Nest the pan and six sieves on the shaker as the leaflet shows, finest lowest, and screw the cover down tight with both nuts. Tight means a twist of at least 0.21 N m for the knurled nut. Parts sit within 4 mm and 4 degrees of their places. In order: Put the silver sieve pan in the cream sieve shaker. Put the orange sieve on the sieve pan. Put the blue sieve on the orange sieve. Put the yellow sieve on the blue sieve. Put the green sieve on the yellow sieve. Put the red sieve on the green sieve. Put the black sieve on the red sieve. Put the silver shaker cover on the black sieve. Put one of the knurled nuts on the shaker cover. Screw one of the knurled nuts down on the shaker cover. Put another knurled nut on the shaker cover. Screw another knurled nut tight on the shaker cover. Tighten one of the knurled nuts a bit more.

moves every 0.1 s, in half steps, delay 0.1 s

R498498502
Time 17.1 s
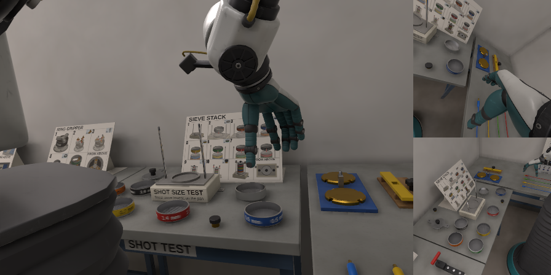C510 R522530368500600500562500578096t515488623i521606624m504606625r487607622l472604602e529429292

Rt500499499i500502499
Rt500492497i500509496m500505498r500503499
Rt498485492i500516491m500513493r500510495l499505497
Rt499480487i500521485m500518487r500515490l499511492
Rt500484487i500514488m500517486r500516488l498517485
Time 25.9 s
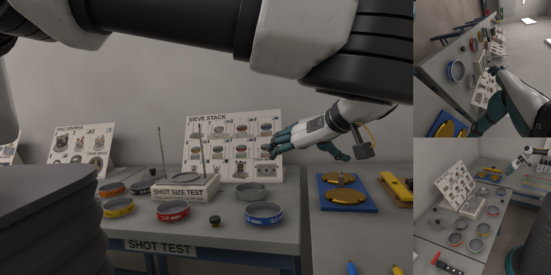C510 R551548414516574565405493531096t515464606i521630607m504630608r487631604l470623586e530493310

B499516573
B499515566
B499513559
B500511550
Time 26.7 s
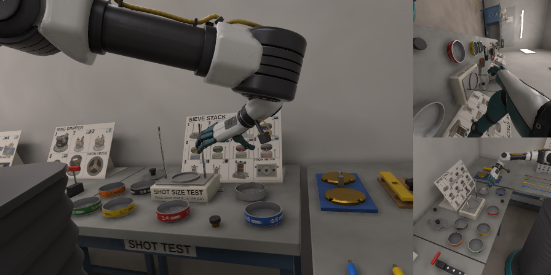C510 R506548458493574567400493498096t515464606i521630607m504630608r487631604l470623586e520493353

hold
hold
hold
hold
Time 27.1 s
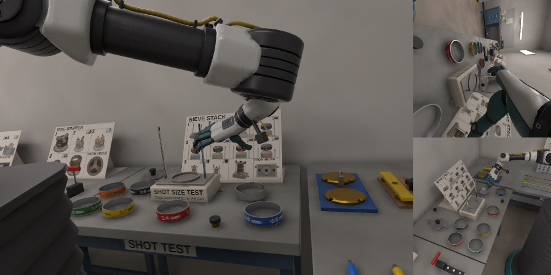C510 R505548459493574567400493497096t515464606i521630607m504630608r487631604l470623586e519493354

hold
R498506500e498514502
R498522498e500528502
R498540498e500542502
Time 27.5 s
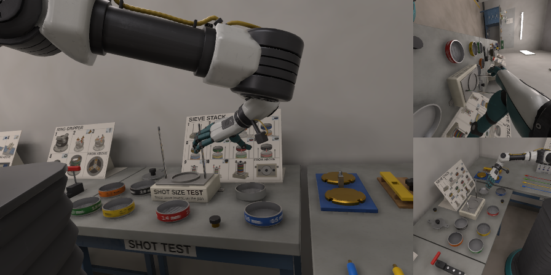C510 R505549459493574567400493497096t515464606i521630607m504630608r487631604l470623586e519494354

R498550500e498552504
R498548500e498550504
R496540500e500540504
R498532498e504532502
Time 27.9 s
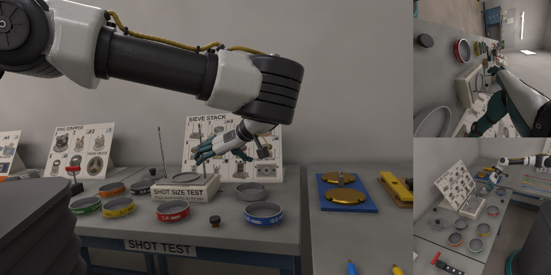C510 R505559459493574567400493497096t515464606i521630607m504630608r487631604l470623586e519503354

R498532498e504532504
R498532500e504530504
R498530500e506526504
R498520500e508512504
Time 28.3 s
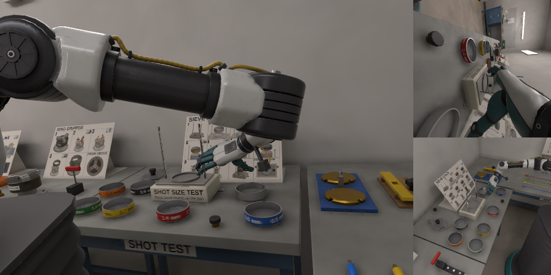C510 R505567458493574567400493497096t515464606i521630607m504630608r487631604l470623586e520509354

Re506502504
hold
hold
hold
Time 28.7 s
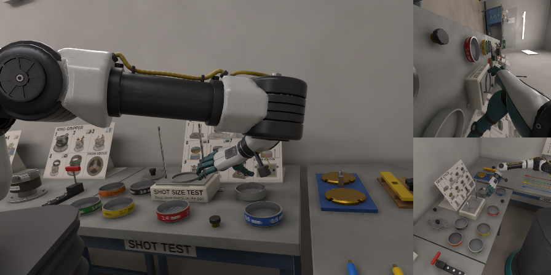C510 R505570459493574567400493497096t515464606i521630607m504630608r487631604l470623586e521509355

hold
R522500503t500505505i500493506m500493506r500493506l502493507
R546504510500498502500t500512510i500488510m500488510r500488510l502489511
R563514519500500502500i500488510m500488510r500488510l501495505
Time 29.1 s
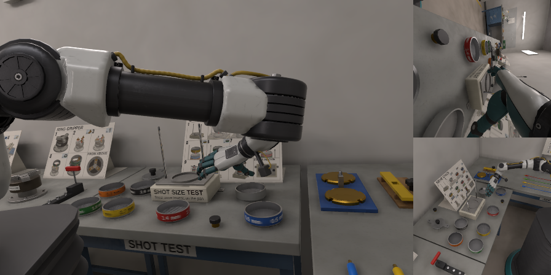C510 R506570459493574567400493497096t515465607i521628608m504629610r487630606l470621589e521511355

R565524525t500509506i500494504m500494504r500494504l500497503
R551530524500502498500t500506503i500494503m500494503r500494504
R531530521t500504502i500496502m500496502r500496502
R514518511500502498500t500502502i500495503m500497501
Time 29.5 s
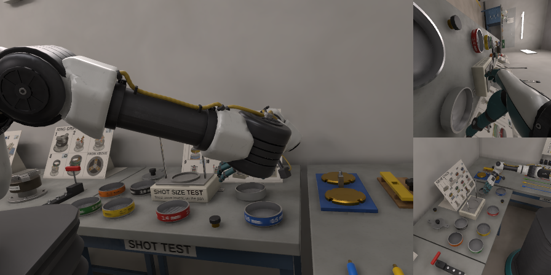C510 R519575464492574567400492497096t515477617i521616618m504617619r487618615l472612597e514525364

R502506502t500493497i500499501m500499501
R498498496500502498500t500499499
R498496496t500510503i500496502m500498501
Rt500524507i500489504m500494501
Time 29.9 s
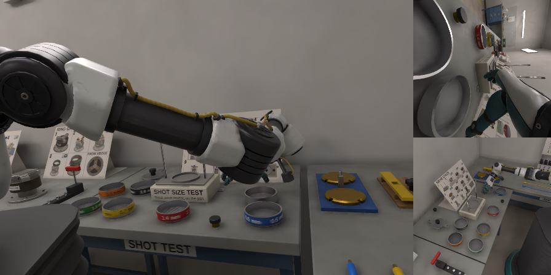C510 R521578466493574567400492498096t515476617i521613620m504614621r487615617l472612597e511528368

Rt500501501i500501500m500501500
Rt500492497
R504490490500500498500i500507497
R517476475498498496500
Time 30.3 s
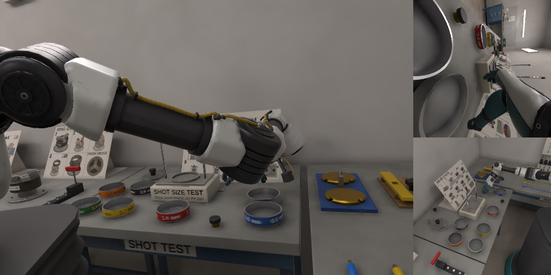C510 R521578466493574567400493498096t515484620i521611621m504613621r487615617l472612597e512528368

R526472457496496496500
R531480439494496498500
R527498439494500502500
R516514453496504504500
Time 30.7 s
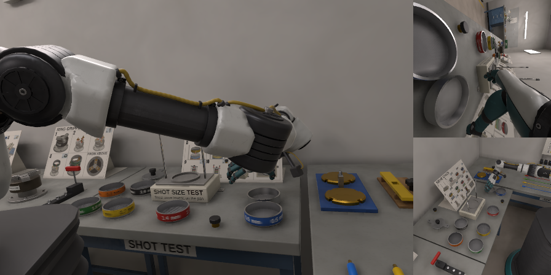C510 R527574458494576565400495496096t515480618i521614620m504614621r487615617l472612597e517520362

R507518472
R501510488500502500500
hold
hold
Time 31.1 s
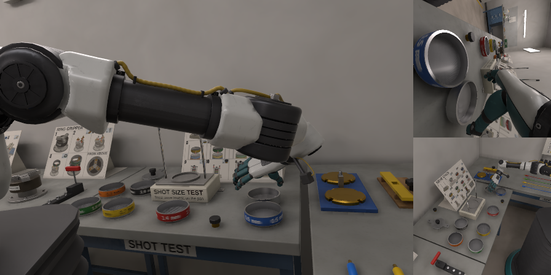C510 R530578451494577564400493498096t515480618i521614620m504614621r487615617l472612597e519517358

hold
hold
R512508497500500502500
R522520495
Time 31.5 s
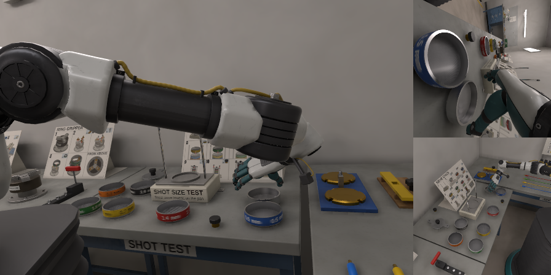C510 R530578451494577564400493498096t515480618i521614620m504614621r487615617l472612597e519517358

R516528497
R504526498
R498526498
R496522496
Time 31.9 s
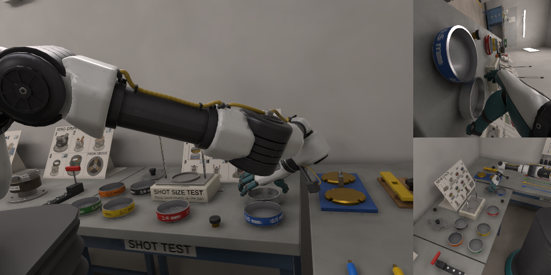C510 R533584451493577564400492498096t515480618i521614620m504614621r487615617l472612597e515523363

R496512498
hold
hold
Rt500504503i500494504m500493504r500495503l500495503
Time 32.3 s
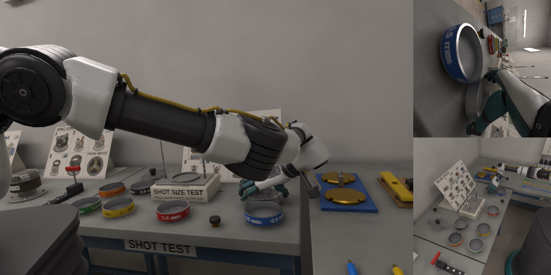C510 R533587451493577564400492498096t515480618i521614620m504614621r487615617l472612597e514526364

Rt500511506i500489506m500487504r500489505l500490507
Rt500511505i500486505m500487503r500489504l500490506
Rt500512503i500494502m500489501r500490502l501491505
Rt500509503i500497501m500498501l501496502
